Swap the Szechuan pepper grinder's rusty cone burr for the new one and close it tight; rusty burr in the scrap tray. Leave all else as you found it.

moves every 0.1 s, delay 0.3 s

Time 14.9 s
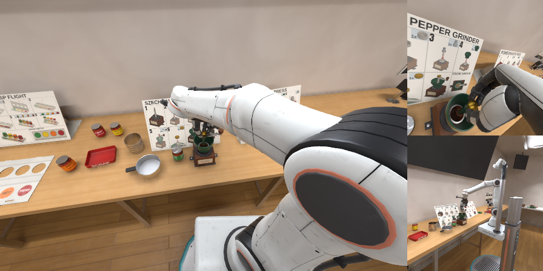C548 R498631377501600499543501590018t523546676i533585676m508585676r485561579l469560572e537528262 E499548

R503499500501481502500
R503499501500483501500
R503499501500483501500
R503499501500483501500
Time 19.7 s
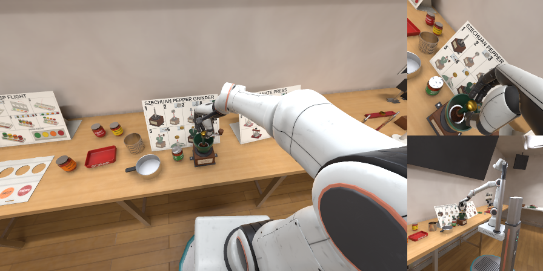C548 R498631377500600499454501589035t521538676i533594678m509595677r486557594l469556584e538528256 E499548

R501500500500518499500
R501499500501519499500
R500499499501519499500
R501499499500519499500
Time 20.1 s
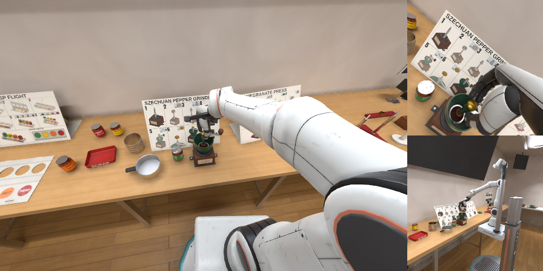C548 R498631377499600499480501598035t521538676i533594678m509595677r486557594l469556585e539528255 E499548

R501499500500519499500
R501500500500521499500
R501500500500529498500
R501500500500537498500
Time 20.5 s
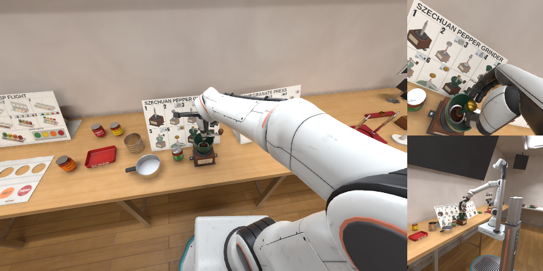C548 R498630377499600500509500600035t521538676i533594678m509595677r486557594l469556585e539528256 E499548

R501500500500542499500
R501500500499546499500
R500500500499549498500
R499500500499552498500
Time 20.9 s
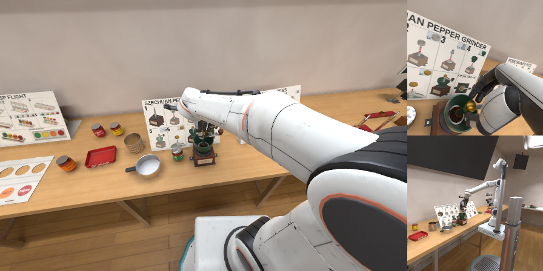C548 R498630377499600500547500588035t521538676i533594678m509595677r486557594l469556585e536528262 E499548

R500501499498553499500
R501501499498555500500
R500501499498554500500
R500501499498554500500
